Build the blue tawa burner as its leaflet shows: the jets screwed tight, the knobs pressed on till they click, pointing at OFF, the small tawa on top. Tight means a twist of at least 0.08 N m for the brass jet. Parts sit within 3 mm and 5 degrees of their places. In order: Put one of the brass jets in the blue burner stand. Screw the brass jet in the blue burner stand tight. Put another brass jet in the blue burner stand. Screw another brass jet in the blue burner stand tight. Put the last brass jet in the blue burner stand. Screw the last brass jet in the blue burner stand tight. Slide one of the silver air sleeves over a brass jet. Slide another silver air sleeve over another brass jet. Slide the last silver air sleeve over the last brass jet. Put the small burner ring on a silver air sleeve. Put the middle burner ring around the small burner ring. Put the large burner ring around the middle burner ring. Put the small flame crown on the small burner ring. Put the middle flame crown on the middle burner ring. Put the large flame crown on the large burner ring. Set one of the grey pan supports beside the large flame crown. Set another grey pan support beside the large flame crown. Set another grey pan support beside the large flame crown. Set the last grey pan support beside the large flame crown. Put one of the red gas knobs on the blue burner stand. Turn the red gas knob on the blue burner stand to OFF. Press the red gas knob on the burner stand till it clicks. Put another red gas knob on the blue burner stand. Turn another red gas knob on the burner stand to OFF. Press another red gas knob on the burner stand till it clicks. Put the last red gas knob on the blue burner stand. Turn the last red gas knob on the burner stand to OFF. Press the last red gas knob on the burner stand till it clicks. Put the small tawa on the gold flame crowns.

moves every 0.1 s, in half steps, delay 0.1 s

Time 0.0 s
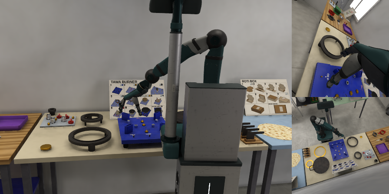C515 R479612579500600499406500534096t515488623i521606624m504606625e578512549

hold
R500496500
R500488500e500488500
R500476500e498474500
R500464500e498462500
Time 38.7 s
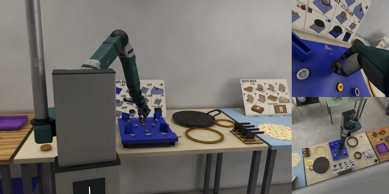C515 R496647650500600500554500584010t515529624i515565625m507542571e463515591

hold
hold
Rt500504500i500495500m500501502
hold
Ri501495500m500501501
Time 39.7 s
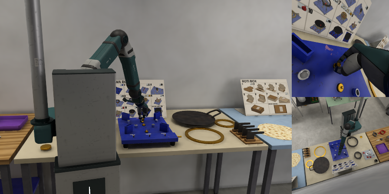C515 R496647650500600500554500584005t515531624i516559626m506543574e462515591

Rm500500497
Rt501514496i503485495m500500497
Rt501513496m500500497
Rm500500497
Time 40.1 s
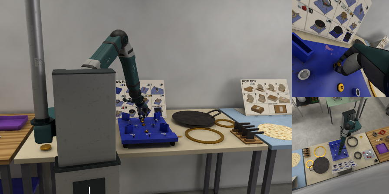C515 R496647650500600500554500584003t515533624i517558625m506544570e462515591

Rt500511497i501488496m500500497
Rt500506498i500493497m500500497
Rt500504499i500494498m500500497
Rt500505499m500500497
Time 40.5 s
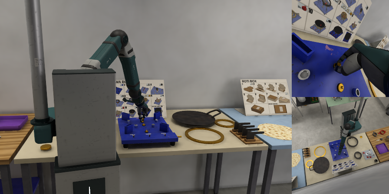C515 R496647650500600500554500584003t515533624i516559625m506544566e462515591

Rm500501498
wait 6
Rt501508497i501492497m500500501
Rt500496500i500504500m500500502
Rt498495500i501505500m500500503
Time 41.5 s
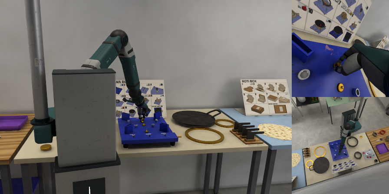C515 R496647650500600500554500584004t516533624i516559625m506545564e462515591

Rt494497500i506503500m500500503
R500498500t490501500i510499500
Rt489505500i511495500m500500502
Rt492507500i507494500
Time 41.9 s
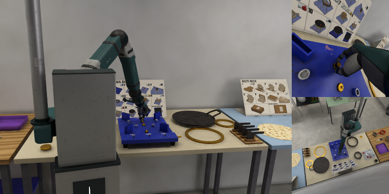C515 R496647650500600500554500584007t506531624i526561625m506545568e462515591

Rt500509500i500491499m500500502
Rt508513498i494487496
Rt513515497i493484494
Rt514509498i495490496
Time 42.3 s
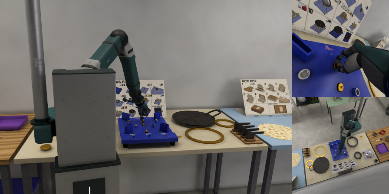C515 R496647650500600500554500584000t505538624i525553624m506545570e462515591

hold
Rt512510497i495490496m500500501
Rt511512496
Rt511514495i496489494
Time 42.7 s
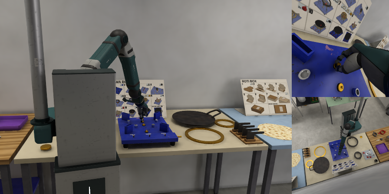C515 R496647650500600500554500584000t511535625i523555625m506545571e462515591

Ri496488494
Rt508516494
Rt506517493i498486494
hold
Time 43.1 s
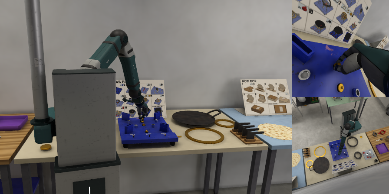C515 R495647650500600500554500584001t519535624i517557625m506545571e462515591

Rt497497499i498503500
Rt496493500i499506500
Rt496493500i499506500
Rt494496500i503504500
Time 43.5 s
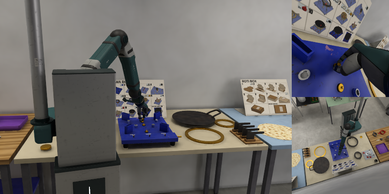C515 R496647650500600500554500584007t518531624i516561625m506545571e462515591

Rt490500500i508500500
Rt487504500i512496500
Rt488507500i510494500
Rt496508500i504493500
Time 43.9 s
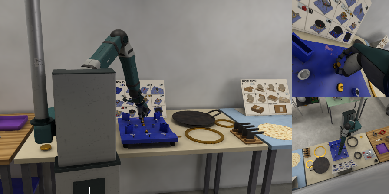C515 R496647650500600500554500584005t504532624i527560625m506545571e462515591

Rt506512499i497489498
Rt512515497i493485495
Rt514509499i494489496
Rt513508498
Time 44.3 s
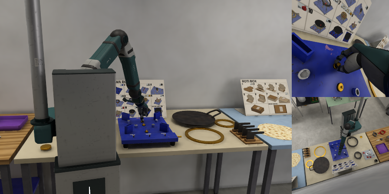C515 R496647650500600500554500584000t506538624i525553625m506545571e462515591

Rt513509498
Rt512511496i496489495
Rt512513495
Rt512514495i496488494
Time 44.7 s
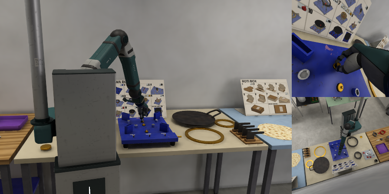C515 R496647650500600500554500584000t509535624i523555625m506545571e462515591

Rt511515495
Rt510516494i497486494
Ri499485494
Rt504499499i498502500
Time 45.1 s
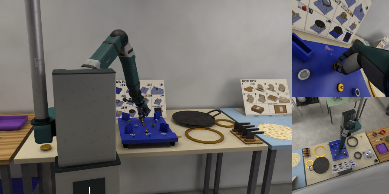C515 R496647650500600500554500584003t515534624i516558625m506545571e462515591

Rt502496500i500504500
Rt501495500i499506500
Rt498496500i501504500
Rt493498500i506501500
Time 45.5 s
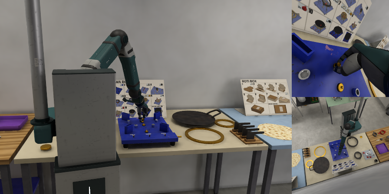C515 R496647650500600500554500584009t516530624i515562625m506545571e462515591

Rt489503500i511497500
R500500500t488506500i512494500
Rt493508500i507493500
Rt502510499i499490498
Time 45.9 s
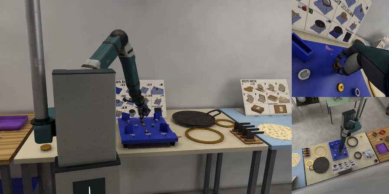C515 R496647650500600500554500584003t503533624i529558626m506545571e462515591

Rt510514498i494486496
Rt512515497i492485494
Rt513509498i495490496
hold
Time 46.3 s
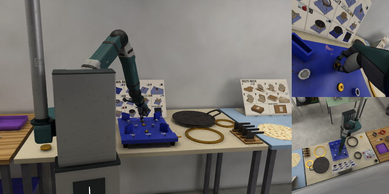C515 R495647650500600500554500584000t506537624i524554625m506545571e462515591

Rt513510497i496490496
Rt512512496i495489495
Rt511514495i495488494
Rt510515494
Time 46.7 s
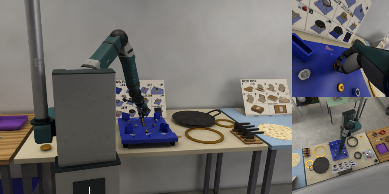C515 R495647650500600500554500584001t513534625i520556626m506545571e462515591

Rt508517494
Rt505517493
hold
Rt498497500i498503500
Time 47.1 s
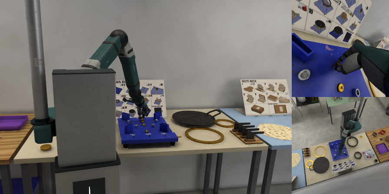C515 R496647650500600500554500584001t519535624i518557625m506545571e462515591

Rt497493500i497506500
Ri498506500
Rt493496500i503503500
Rt489501500i509500500
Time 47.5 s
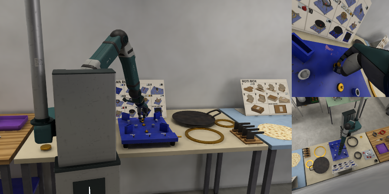C515 R496647650500600500554500584010t515529624i516563625m506545571e462515591

Rt487505500i512496500
Rt490507500i509494500
Rt498509500i503492499
Rt507513499i496487497
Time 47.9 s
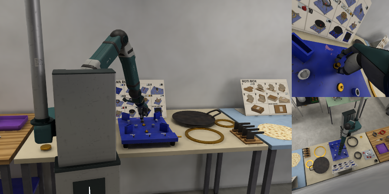C515 R496647650500600500554500584001t503535625i528557625m506545571e462515591

Rt512515497i493484495
Rt514509498i495490496
Ri495491496
Rt514509497
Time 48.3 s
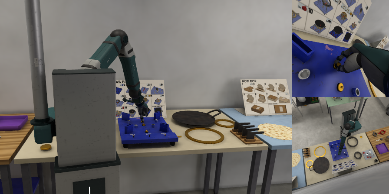C515 R496647650500600500554500584000t506537624i525553625m506545571e462515591

Rt513511496i496490495
Rt512513495
Rt511515495i497487494
Rt510516494i496486494
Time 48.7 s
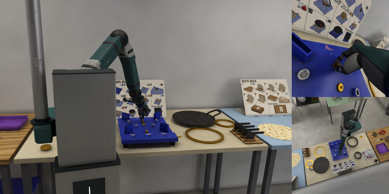C515 R496647650500600500554500584001t511535624i522556625m506545571e462515591

hold
hold
Rt502499499i499502500
Rt501496500i499505500
